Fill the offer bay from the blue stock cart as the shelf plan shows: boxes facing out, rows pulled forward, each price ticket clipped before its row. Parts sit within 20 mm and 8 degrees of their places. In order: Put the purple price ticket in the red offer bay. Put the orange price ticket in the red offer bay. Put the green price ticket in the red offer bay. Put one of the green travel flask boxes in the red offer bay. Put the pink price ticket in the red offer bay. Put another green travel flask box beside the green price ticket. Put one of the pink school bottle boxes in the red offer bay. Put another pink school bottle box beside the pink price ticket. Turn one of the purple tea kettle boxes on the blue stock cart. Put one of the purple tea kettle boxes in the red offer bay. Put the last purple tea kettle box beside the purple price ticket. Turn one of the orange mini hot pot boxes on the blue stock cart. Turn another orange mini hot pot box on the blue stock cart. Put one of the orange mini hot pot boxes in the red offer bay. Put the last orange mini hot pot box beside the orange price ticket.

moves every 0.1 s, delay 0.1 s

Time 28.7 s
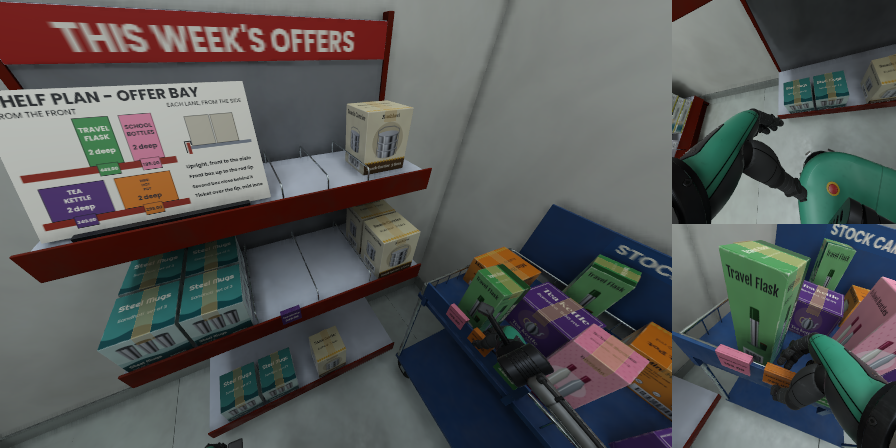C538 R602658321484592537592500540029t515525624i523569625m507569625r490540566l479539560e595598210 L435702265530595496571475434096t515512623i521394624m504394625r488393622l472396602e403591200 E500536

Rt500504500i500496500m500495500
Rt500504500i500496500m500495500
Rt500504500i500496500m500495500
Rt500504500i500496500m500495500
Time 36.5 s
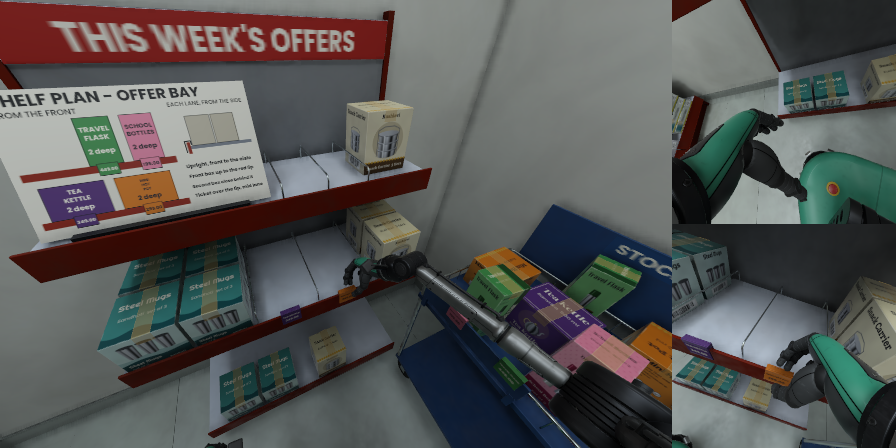C538 R514640350463592487466499594027t515526625i524568625m507568625r490540566l479540559e589592265 L435702265530595496571475434096t515512623i521394624m504394625r488393622l472396602e403591200 E500536

R531487476500520498500
R536490477500520498500
R542492475499520497500
R546493475499520497500
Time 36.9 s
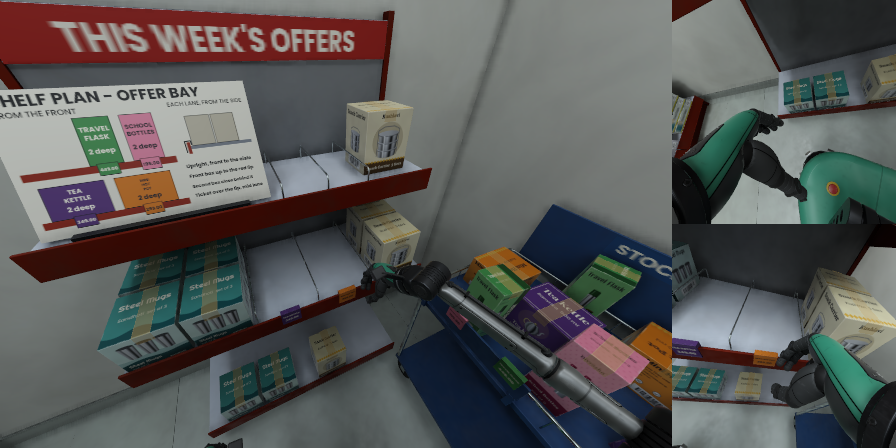C538 R526634341464593498492499600027t515526625i524568625m507568625r490540566l479539559e600592252 L435702265530595496571475434096t515512623i521394624m504394625r488393622l472396602e403591200 E500536

R550495474499521497500
R553497474499521497500
R555499474499520497500
R556500474499520497500
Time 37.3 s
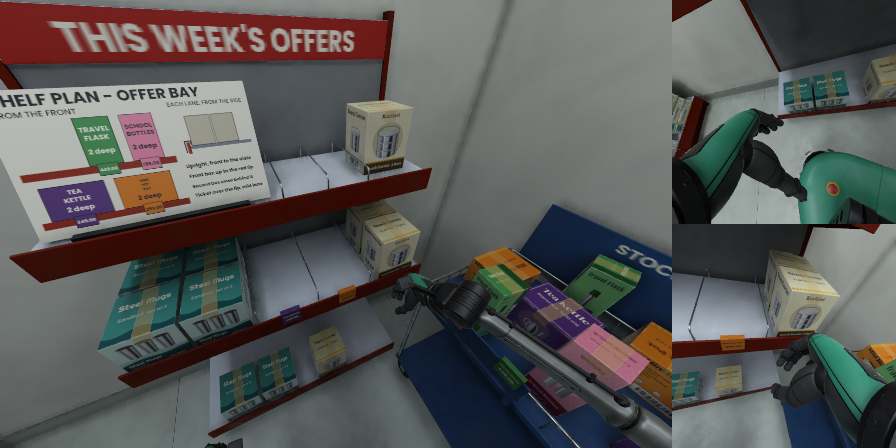C538 R545631331468594507520500598027t515526625i524568625m507568625r490540566l479539560e610587238 L435702265530595496571475434096t515512623i521394624m504394625r488393622l472396602e403591200 E500536

R556502474498520497500e525466470
R556503475498520497500
R557504475498520497500
R556506475498520498500
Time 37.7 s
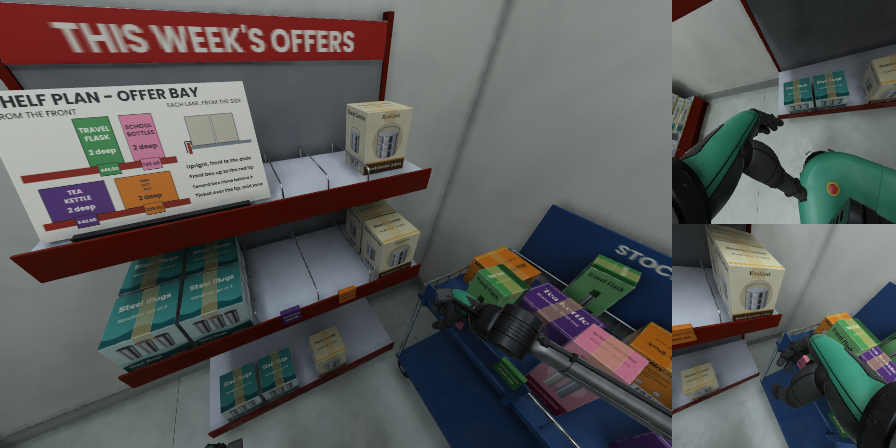C538 R566632321474596514545500589027t515526625i524568625m507568625r490540566l479539560e620574225 L435702265530595496571475434096t515512623i521394624m504394625r488393622l472396602e403591200 E500536

R555507475498520498500
R555509475498521497500
R553511475497521497500
R550514476497521497500e491506471
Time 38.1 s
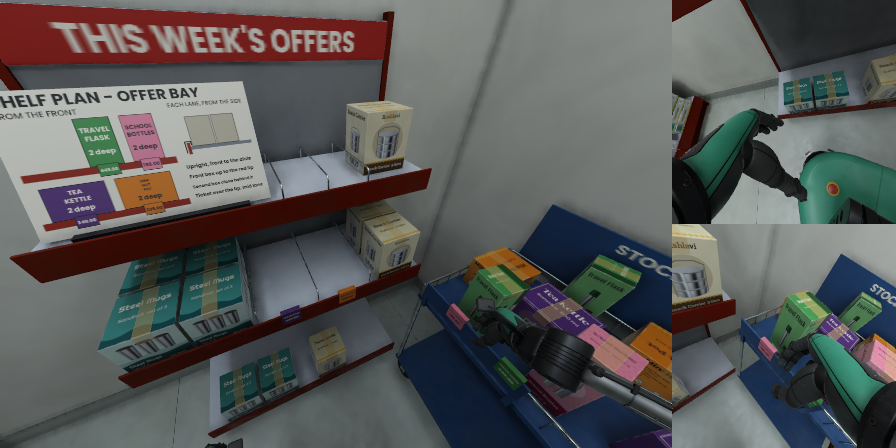C538 R587634312480596518567500574027t515526625i524568625m507568625r490540566l479539560e624563215 L435702265530595496571475434096t515512623i521394624m504394625r488393622l472396602e403591200 E500536

R545516478497521498500e491508479
R538518480497521498500e491511485
R530517483497519498500e492511492
R520514488498514498500e495508496
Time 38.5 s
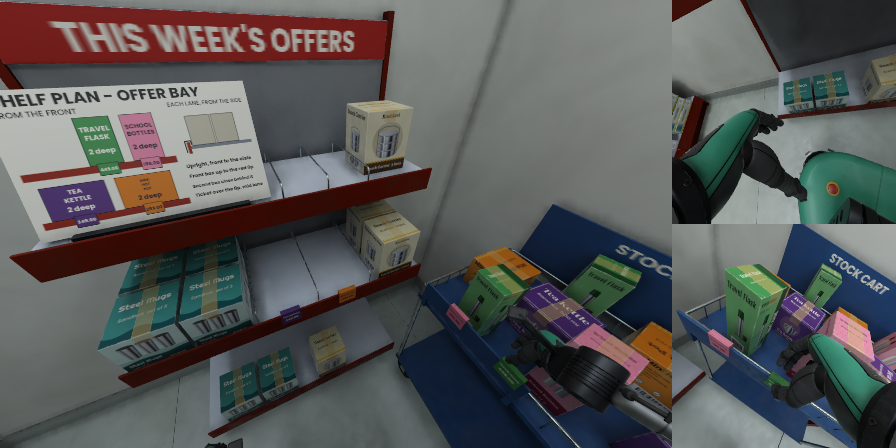C538 R605639303488597519585501552027t515526625i524568625m507568625r490540566l479539560e620566205 L435702265530595496571475434096t515512623i521394624m504394625r488393622l472396602e403591200 E500536

R512509493499509499500
hold
R501501499
hold
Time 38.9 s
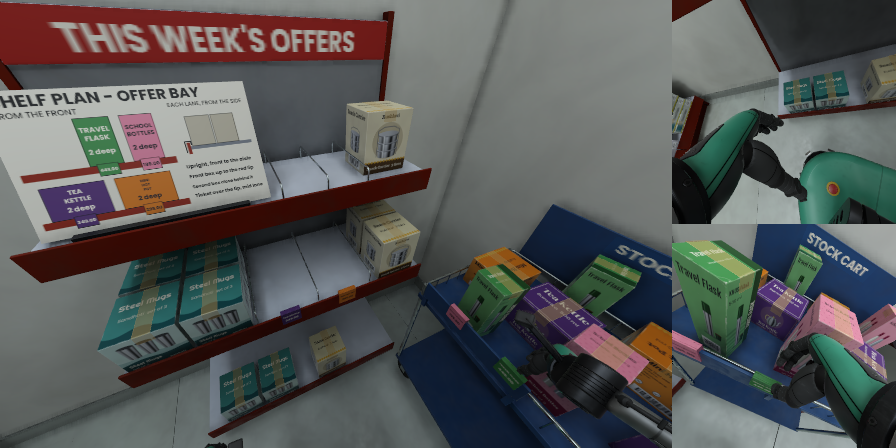C538 R611644300492598519592500540027t515526625i524568625m507568625r490540566l479539560e619568204 L435702265530595496571475434096t515512623i521394624m504394625r488393622l472396602e403591200 E500536

hold
R499508501t500497500i500503500m500503500
R498516503i500504500
R497521505t500497500
R497521505500499500500e497511509
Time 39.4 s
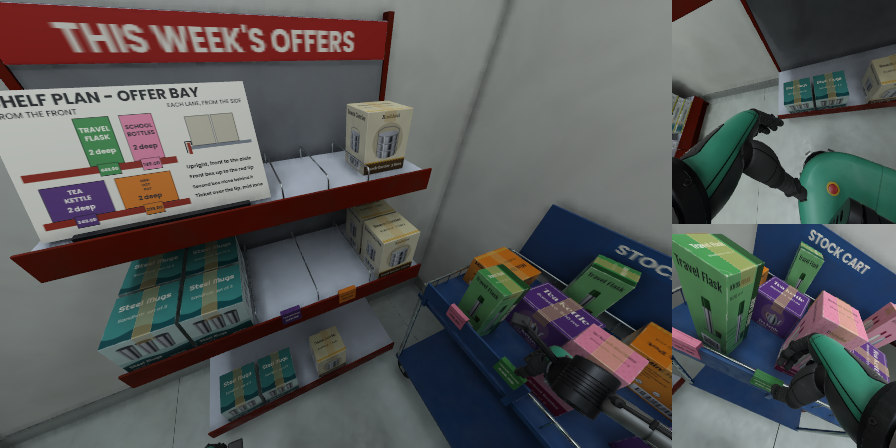C538 R611647300492598519592500540031t515524625i524570625m507570625r490540566l479539560e618570205 L435702265530595496571475434096t515512623i521394624m504394625r488393622l472396602e403591200 E500536

R498520504e497510507
R499517502e496509505
R499514501e496509503
R499511501e496507502
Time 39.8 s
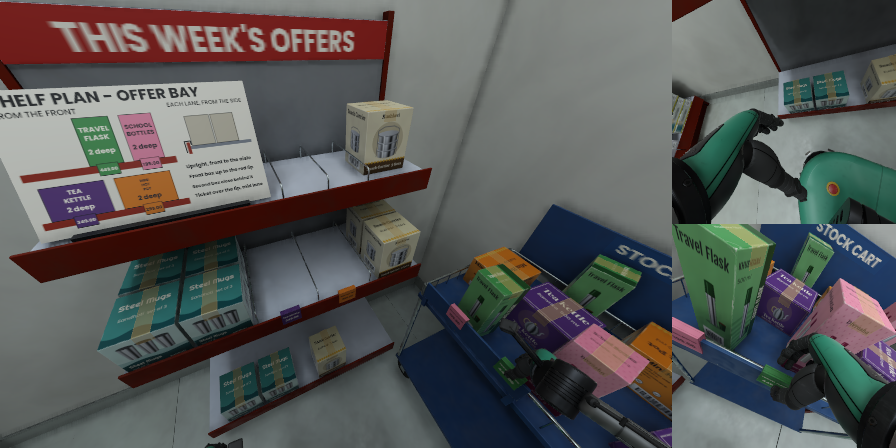C538 R610655302492598519592500540034t515522625i524571625m507571625r490540566l479539560e617574208 L435702265530595496571475434096t515512623i521394624m504394625r488393622l472396602e403591200 E500536

R499508500
hold
hold
hold
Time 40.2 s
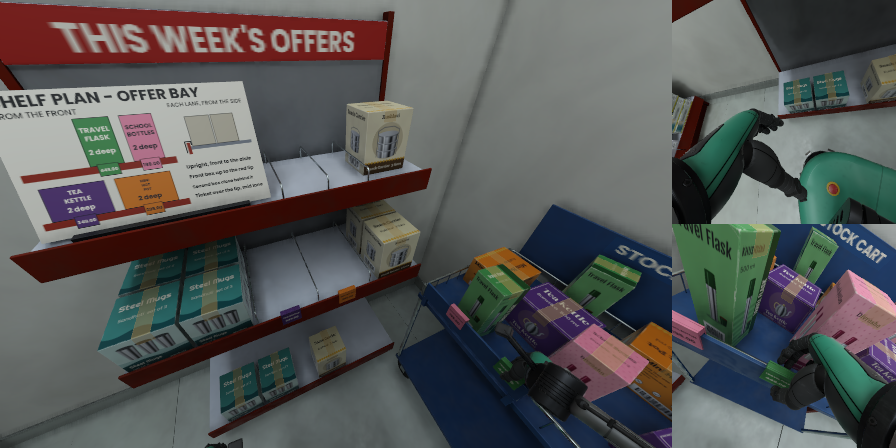C538 R610658302492598519592500540034t515522625i524571625m507571625r490540566l479539560e616577209 L435702265530595496571475434096t515512623i521394624m504394625r488393622l472396602e403591200 E500536

Rt500504500i500498500m500497500
Rt500506500i500496500m500495500
Rt500506500
Rt500506500i500496500m500495500
Rt500505500i500496500m500495500
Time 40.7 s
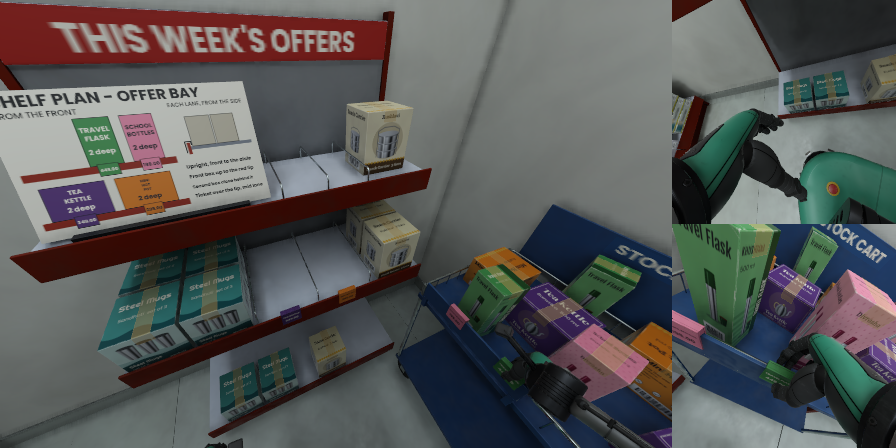C538 R610658302492598519592500540025t515527625i524568625m507567625r490540566l479539560e616577209 L435702265530595496571475434096t515512623i521394624m504394625r488393622l472396602e403591200 E500536

Rt500504500i500496500m500495500
Rt500505500i500496500m500495500
Rt500505500i500496500m500495500
Rt500505500i500496500m500495500
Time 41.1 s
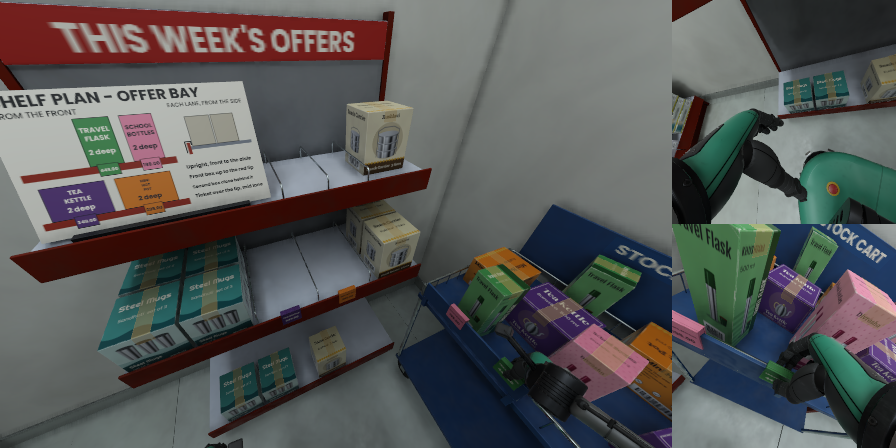C538 R610658302492598519592500540015t515533625i524564625m507561625r490540566l479539560e616577209 L435702265530595496571475434096t515512623i521394624m504394625r488393622l472396602e403591200 E500536

Rt500500499i500496500m500500499
Ri500495500
Rt500507498i499499499m499496498
Rt501516495i499496498m499491497r500500498l500501498
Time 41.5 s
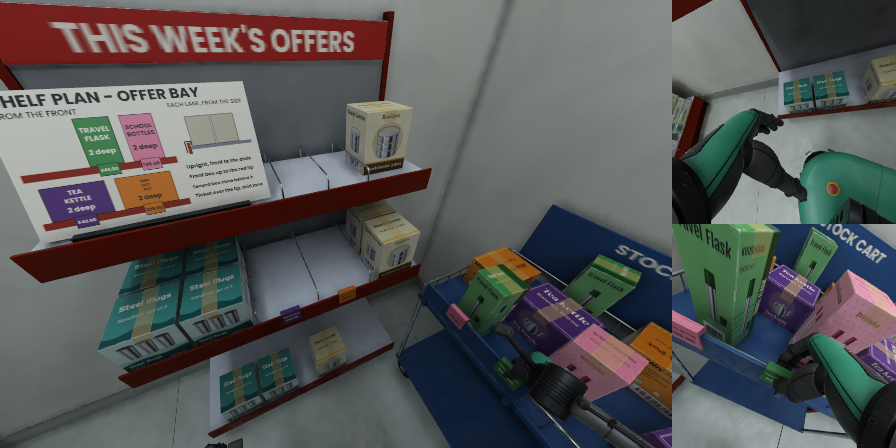C538 R610658302492598519592500540012t515533625i524560626m507561625r490540566l479539560e616577209 L435702265530595496571475434096t515512623i521394624m504394625r488393622l472396602e403591200 E500536

Rt502524492i498492497m499488496r500500497l501500497
R500498500t503524491i498490496m499488495l501501497
R500491500t502522492r500500497l501501497
R500484501m500487494r500500497
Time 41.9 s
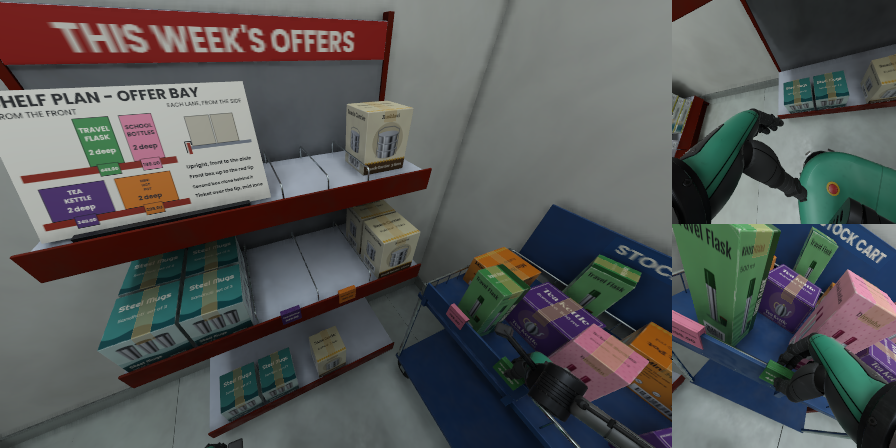C538 R610658302492598519592500540009t515536624i523560625m506560626r490540563l479539557e616577209 L435702265530595496571475434096t515512623i521394624m504394625r488393622l472396602e403591200 E500536

R497476503500499500500i499490497l500500498
R492473507500498500500r500500497l500500498e508489504
R480471517500495500500e507495514
R469472525500492500500r500501497l500501498e505502522
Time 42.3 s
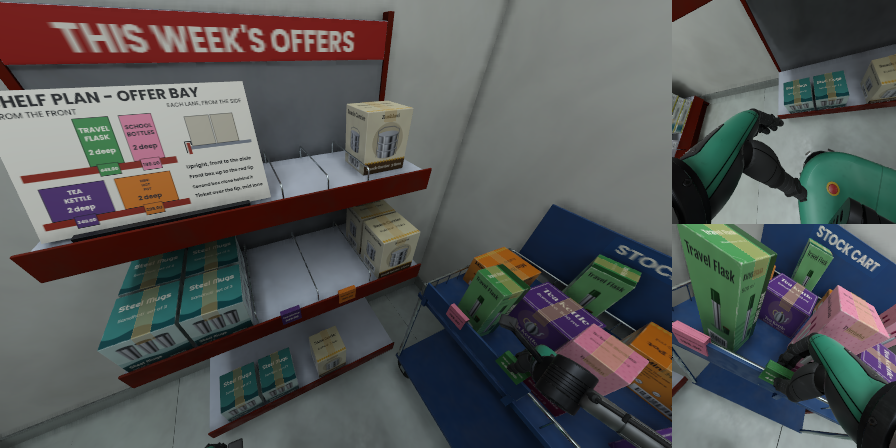C538 R608650303491598519591500541009t515536624i524560625m507559626r490540560l479540554e618573209 L435702265530595496571475434096t515512623i521394624m504394625r488393622l472396602e403591200 E500536

R462471530500490500500e502507526
R460471529500489500500
R460469528500488500500r499501499l500501498
R460468525500487501500
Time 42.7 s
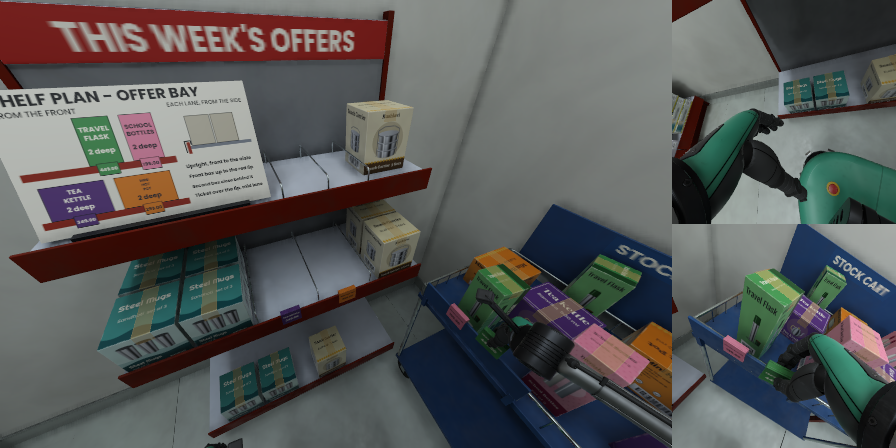C538 R595638313490598518585499552009t515536624i524560625m508559626r491541557l479541552e619575218 L435702265530595496571475434096t515512623i521394624m504394625r488393622l472396602e403591200 E500536

R460466523500486501500
R460466521500486500500m498487494r500501499
R459465520500485500500
R459465518500484501500
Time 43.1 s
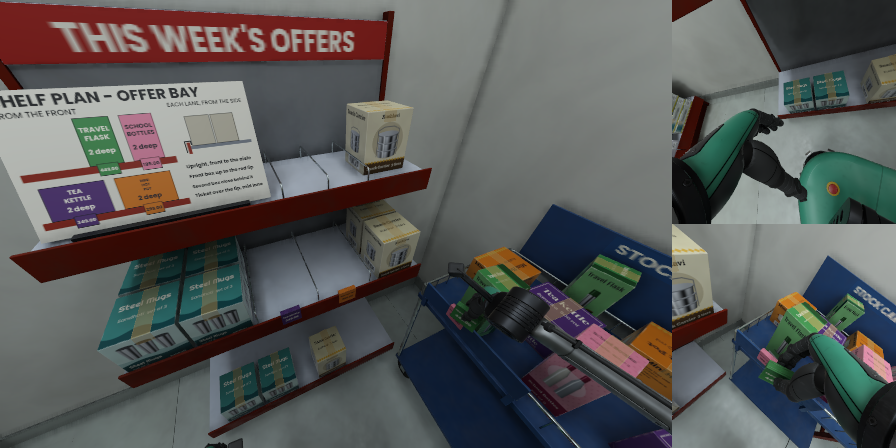C538 R579625323487598515574500567009t515536624i524560625m507559626r490542557l478542551e616580229 L435702265530595496571475434096t515512623i521394624m504394625r488393622l472396602e403591200 E500536

R459464516500483501500
R459463515500483500500
R459462514500483500500e488505535
R458462513500482501500
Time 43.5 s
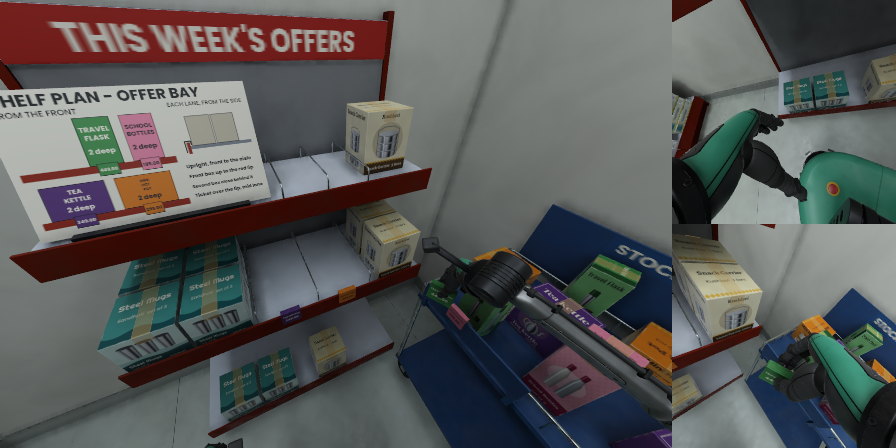C538 R562611329484598512558500582009t515536624i524560625m507559625r490542556l478542551e612584241 L435702265530595496571475434096t515512623i521394624m504394625r488393622l472396602e403591200 E500536

R458463511500481501500
R457463511500481501500
R457464511501481500500
R457465512500481500500
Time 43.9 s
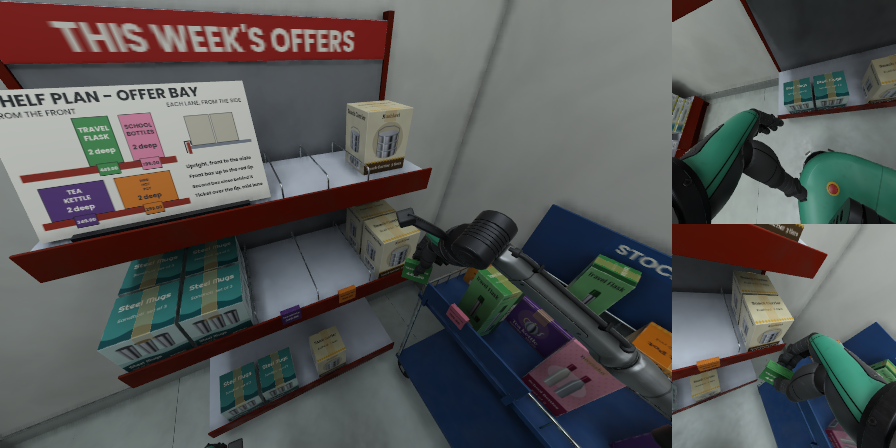C538 R546596334481598507535500594009t515536624i524560625m507559625r490542556l478542551e605585256 L435702265530595496571475434096t515512623i521394624m504394625r488393622l472396602e403591200 E500536

R456467513500481501500
R455467514500481501500
R455469515500482501500
R454470516501482500500
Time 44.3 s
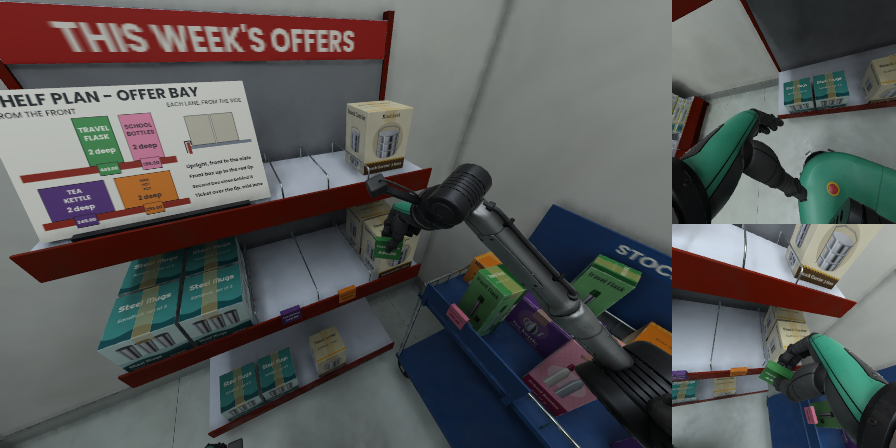C538 R528583339480598502510500600009t515536624i524560625m507559625r490542556l478542551e594583272 L435702265530595496571475434096t515512623i521394624m504394625r488393622l472396602e403591200 E500536

R454472518501482501500
R453474520501483501500
R454476522500484501500
R454478523500485500500
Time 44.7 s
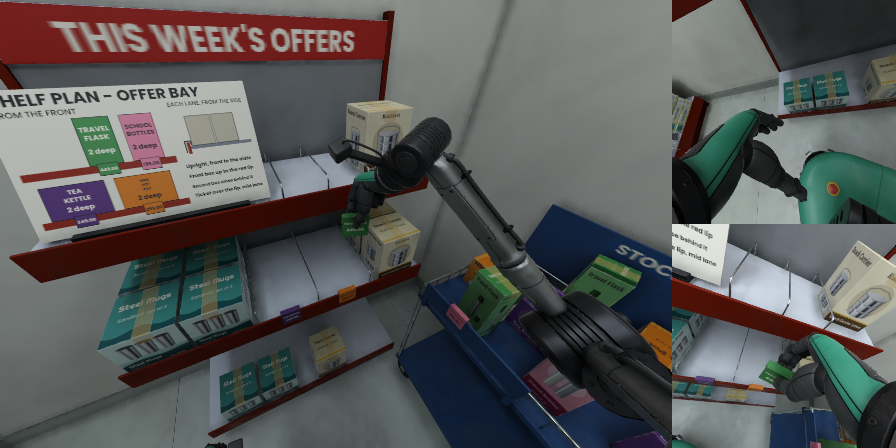C538 R510572346480598497485500599009t515536624i524560625m507559625r490542556l478542551e580576286 L435702265530595496571475434096t515512623i521394624m504394625r488393622l472396602e403591200 E500536

R456480524501486500500e467473522
R459483523501487501500e476467519
R469487519501490501500e487468514
R480491514501494501500e494474509
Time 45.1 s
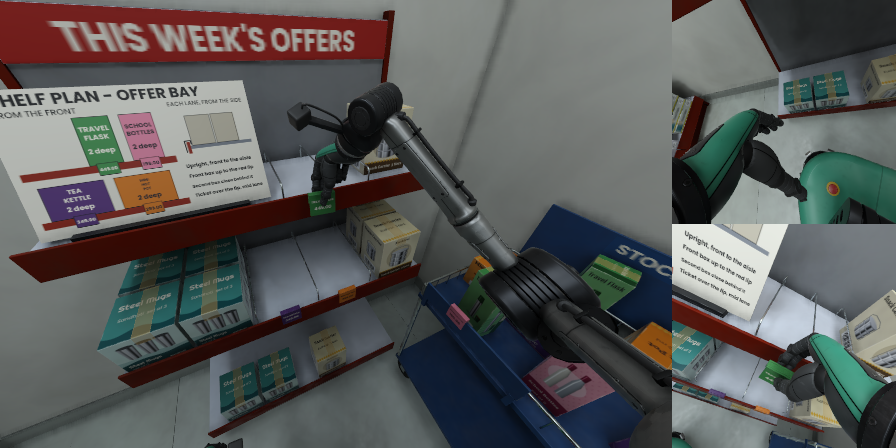C538 R492564355482598492465501594009t515536624i524560625m507559625r490542556l478542551e567564295 L435702265530595496571475434096t515512623i521394624m504394625r488393622l472396602e403591200 E500536

R491496508e499487504
R497499503
R500501500500500501500
Rt502521492m499486493r500501500
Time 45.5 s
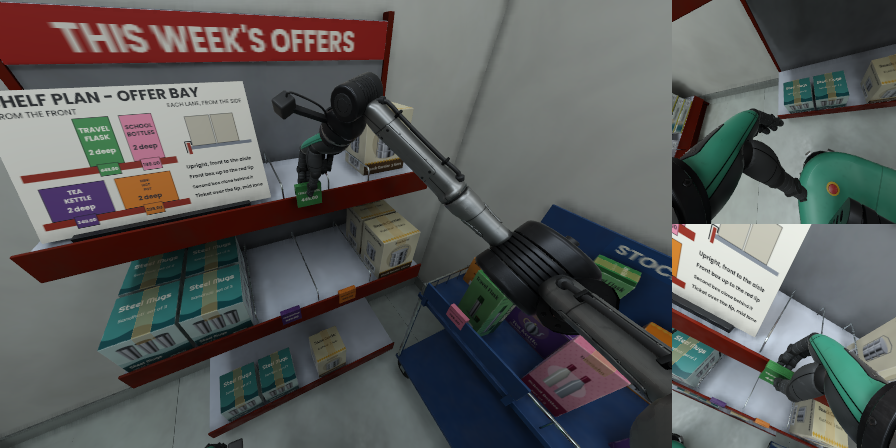C538 R486562358482598492460500592009t515536624i524560625m507559625r490542556l478542551e565557298 L435702265530595496571475434096t515512623i521394624m504394625r488393622l472396602e403591200 E500536

hold
R500501503
R500502509
R499502513500501500500
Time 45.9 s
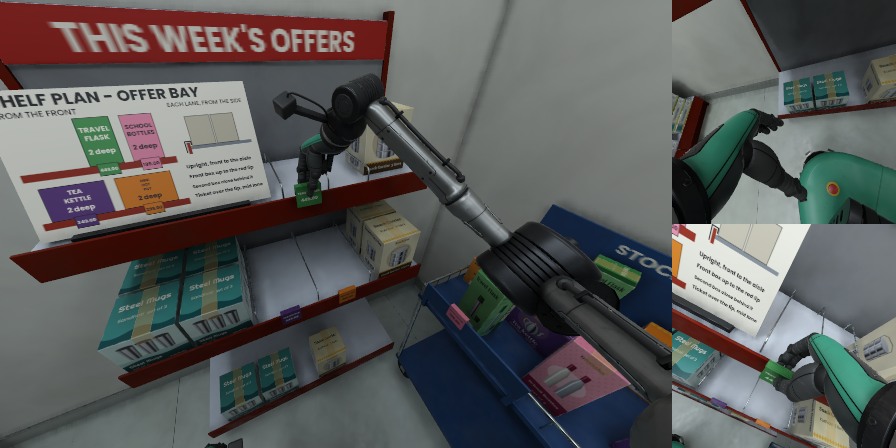C538 R486562359481598492459500591009t515535624i524560625m507559625r490543556l478542551e565558298 L435702265530595496571475434096t515512623i521394624m504394625r488393622l472396602e403591200 E500536

R498502515
R498503514
R498503512
R499505508
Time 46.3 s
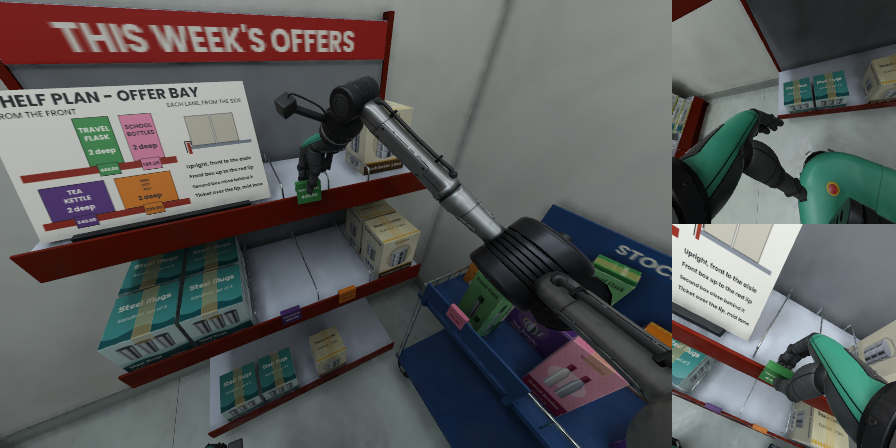C538 R486563364481598492460500592009t515535624i524560625m507559625r490543556l478542551e562556298 L435702265530595496571475434096t515512623i521394624m504394625r488393622l472396602e403591200 E500536

R500506504
R501508501
R500509500
R500510500
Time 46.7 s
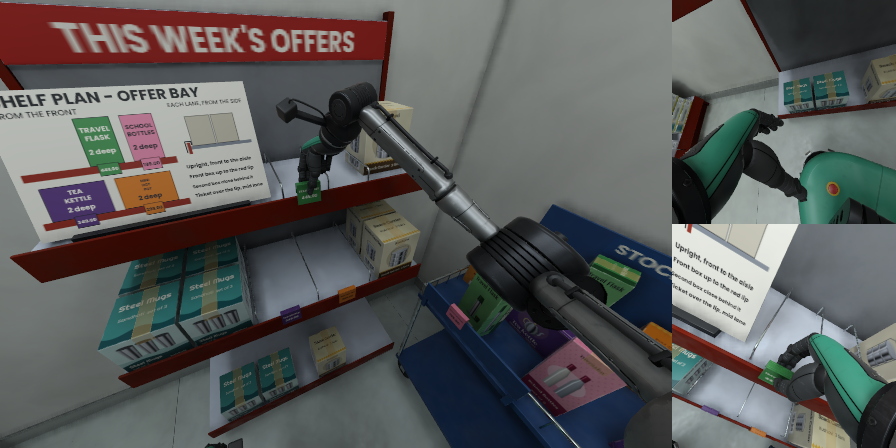C538 R485565366481598492460500592009t515535624i524559625m507559625r490543556l478542551e561557299 L435702265530595496571475434096t515512623i521394624m504394625r488393622l472396602e403591200 E500536

R500510500
R501508500
R500505500
hold
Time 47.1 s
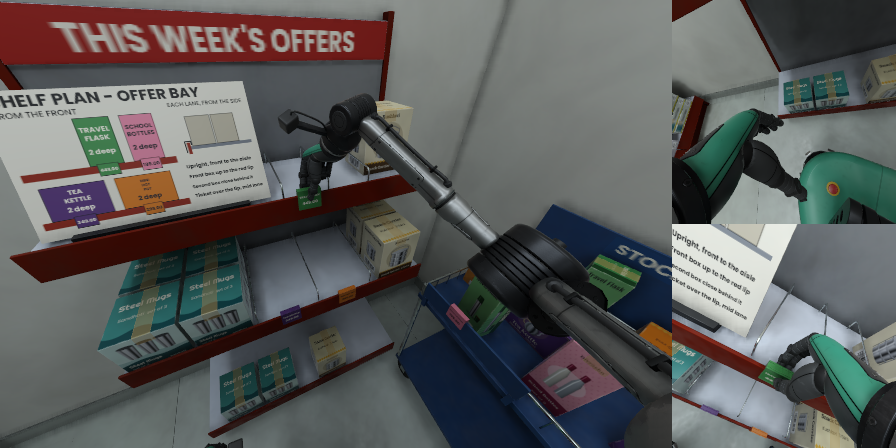C538 R486569366481598492460500592009t515535624i524559625m507559625r490543556l478542551e562559298 L435702265530595496571475434096t515512623i521394624m504394625r488393622l472396602e403591200 E500536

hold
Rt500511497i499496499m499493497
Rt500499500i500499500m500499500
Ri500501500m500501500
Rt500499500i500502500m500502500
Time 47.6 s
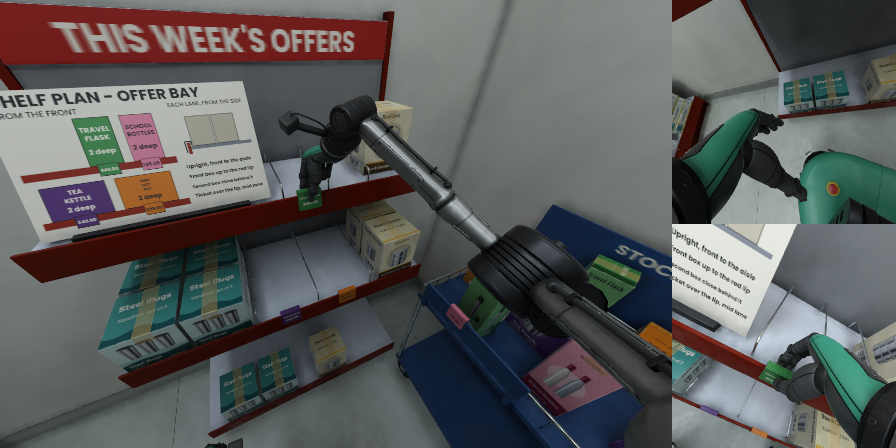C538 R486569366481598492460500592011t515533625i524560625m507559626r490543556l478542551e562559298 L435702265530595496571475434096t515512623i521394624m504394625r488393622l472396602e403591200 E500536

Rt500499500i500503500m500502500
Rt500498500i500503500m500503500
Rt500492499i500507500m500508500r500498503l500499503
Ri500505500r500497504
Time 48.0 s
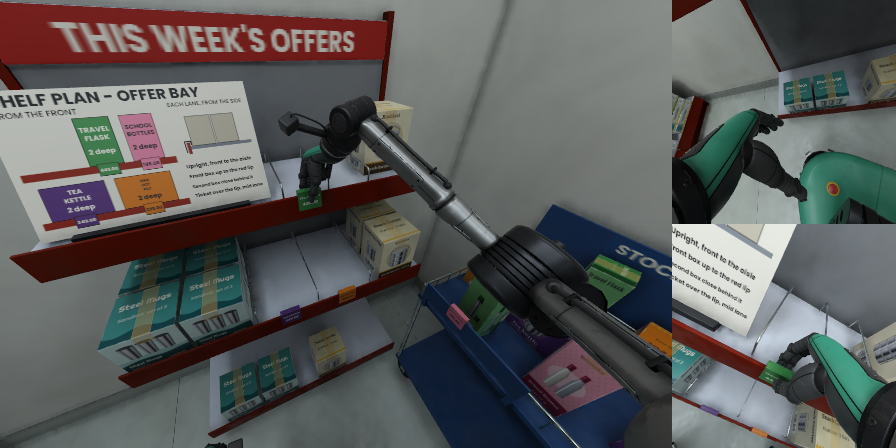C538 R486570366481598492460500592016t515531625i524563625m507562625r490543556l478542551e562559298 L435702265530595496571475434096t515512623i521394624m504394625r488393622l472396602e403591200 E500536

Rt500495500m499505500r500498507l501498506
Rt500499500m499501500l500499503
R500494499r500500504
R501485498r500500502l501499503
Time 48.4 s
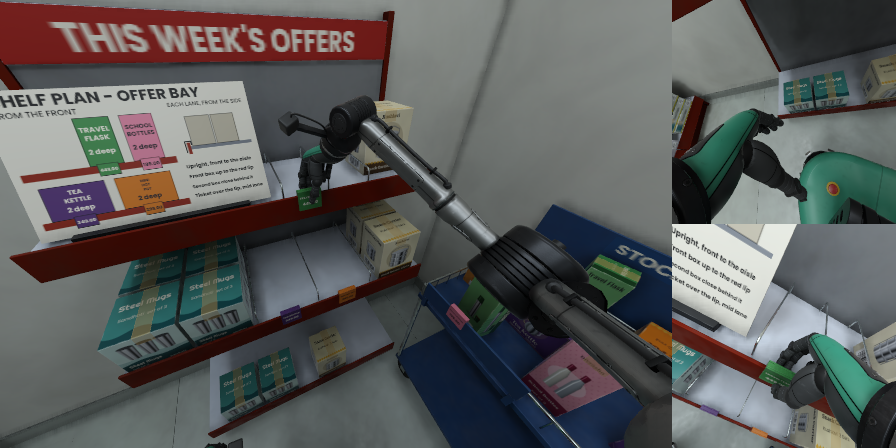C538 R486570366481598492460500592027t515525624i524567625m506568625r490540563l478540556e562559298 L435702265530595496571475434096t515512623i521394624m504394625r488393622l472396602e403591200 E500536

R503476494r500500502l501499503
R506470487r500500502
R512467479500501501500l500500502
R519466470500501502500l500500501
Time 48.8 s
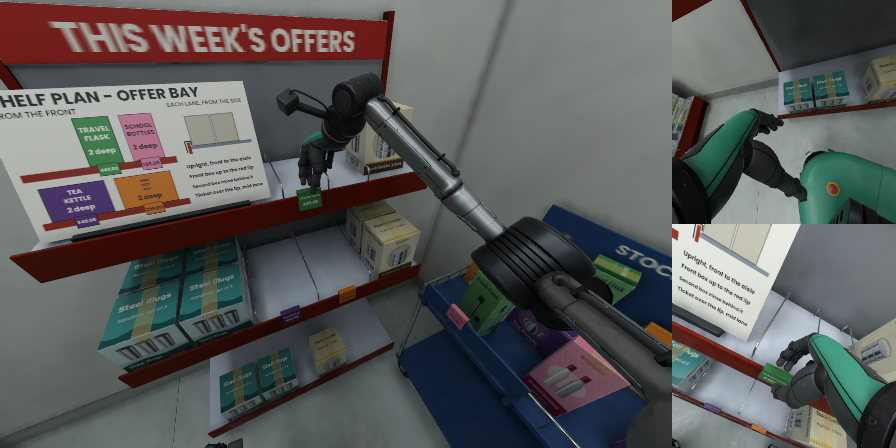C538 R487560362481598492460500592027t515526624i524567625m506568625r490540566l479539559e563556298 L435702265530595496571475434096t515512623i521394624m504394625r488393622l472396602e403591200 E500536

R532471469500501503500
R545480473501502503500
R555491482501502503500e545511485
R559501489501502504500
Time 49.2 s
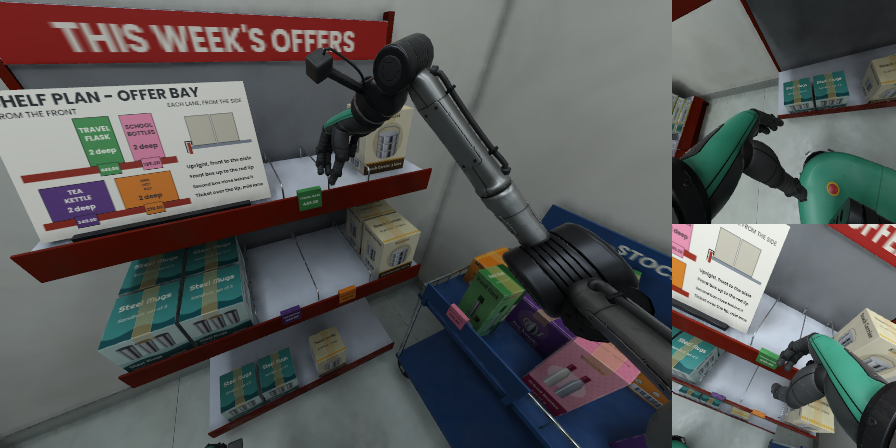C538 R501550351477597495463496593027t515526624i524567625m506568625r490540566l479539560e573557296 L435702265530595496571475434096t515512623i521394624m504394625r488393622l472396602e403591200 E500536

R560509495500502504500
R560514499500502503500
R559517502500502503500
R558520503501501503500
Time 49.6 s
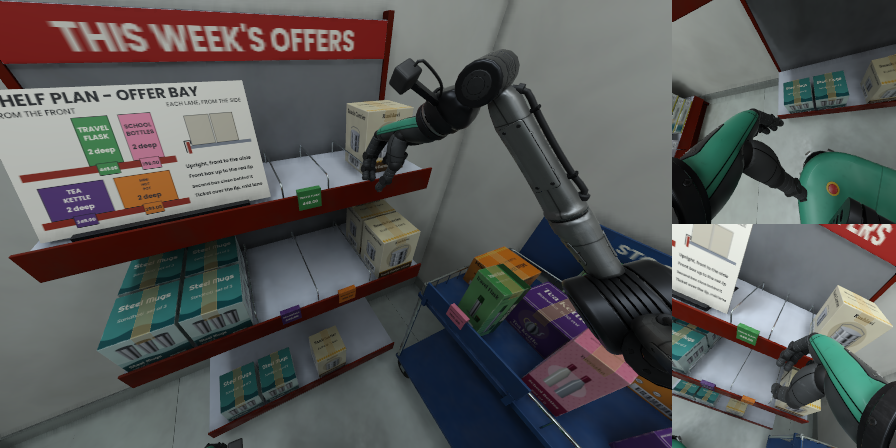C538 R524553349472596497466493594027t515526624i524567625m506568625r490540566l479539560e591563287 L435702265530595496571475434096t515512623i521394624m504394625r488393622l472396602e403591200 E500536

R557522503501501502500
R557524504501502502500
R556525504501502502500
R555527504501502502500
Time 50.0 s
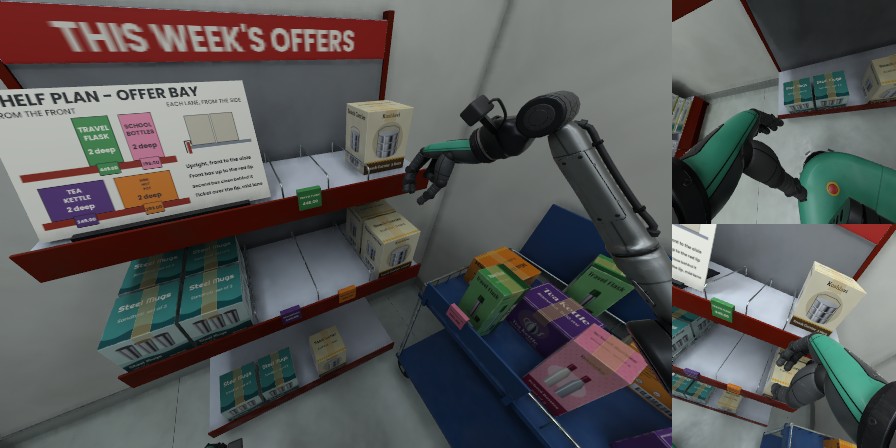C538 R546562351468595499468490594027t515526624i524567625m506568625r490540566l479539560e604569274 L435702265530595496571475434096t515512623i521394624m504394625r488393622l472396602e403591200 E500536

R554528504501502502500
R554528503501502502500
R553529502501501502500
R553531501501501502500
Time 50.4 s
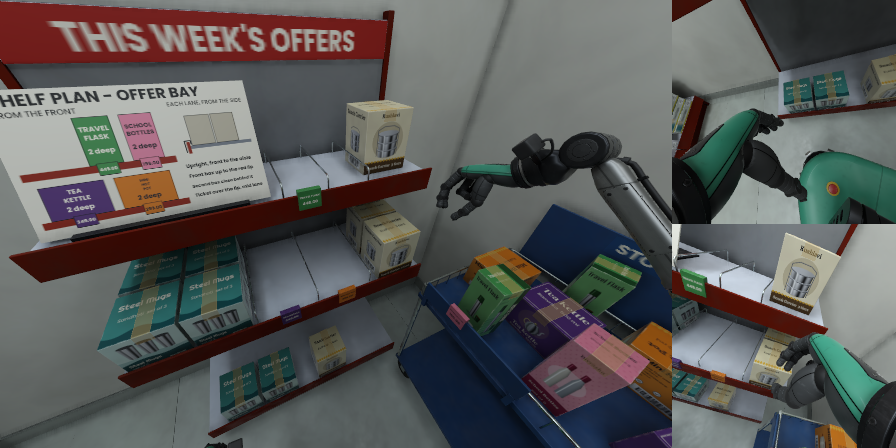C538 R568572352465594501471488595027t515526624i524567625m506568625r490540566l479539560e612572260 L435702265530595496571475434096t515512623i521394624m504394625r488393622l472396602e403591200 E500536

R552532500501501502500
R551533499501502502500
R550533498
R550534497500502501500
